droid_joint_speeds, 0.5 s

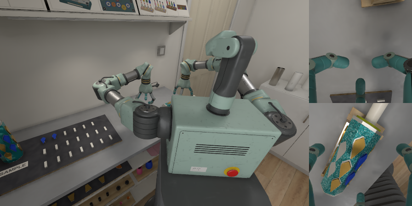R joints 110 -1 -126 60 -78 85 -16, 594 -4 135, 0 0 -100, -77 -64 0, 138, tips 0 -77 146, 67 39 147, -67 39 147. L joints 82 47 -73 102 -139 128 -109, 498 261 128, 0 0 -100, -47 -88 0, 43, tips 0 30 132, 26 -15 132, -25 -15 133. Torso joints 335. Base. Camera -335 196 659, 84 0 -54, 3 -100 5

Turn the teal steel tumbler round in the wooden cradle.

[-0.03, -0.06, 0.00, -0.04, 0.01, 0.04, 0.00, 0.03, 0.000, 0.000, 0.000, 0.000, 0.000, 0.000, 0.000, 0.000, 0.000, -0.21, 0.70, 0.18, 0.18, 0.10, -0.11, 0.06, 0.69, 0.000, 0.000, 0.000, 0.000, 0.000, 0.000, 0.000, 0.000, 0.000, -0.004, 0.000, 0.000, 0.000]
